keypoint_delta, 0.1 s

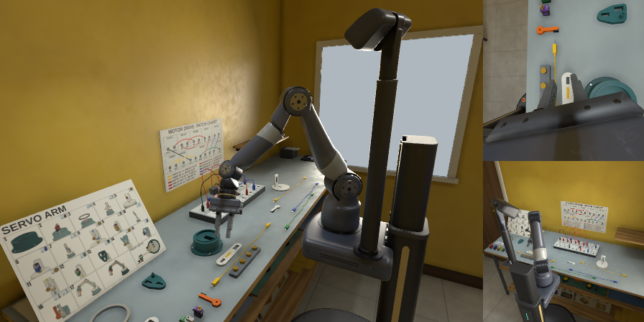R -78 500 845, -14 85 -50, -96 0 27, 30. Base. Camera 606, -1 27 96, 100 3 0

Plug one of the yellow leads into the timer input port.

R514532467471476469474476480 B500500500
